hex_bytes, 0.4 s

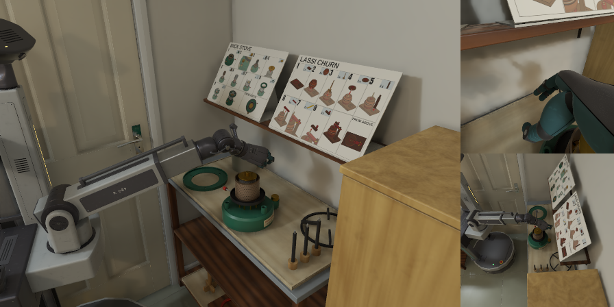R 107 625 1239, 17 75 64, 97 -2 -23, 55, tips 15 13 122, 23 84 123, 6 82 123, -9 31 79, -18 32 71. Base. Camera 845, -1 43 90, 100 3 0

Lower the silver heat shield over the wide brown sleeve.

8AD869C586E889F809A368028698028007817FF800785801800800800800800800800800800
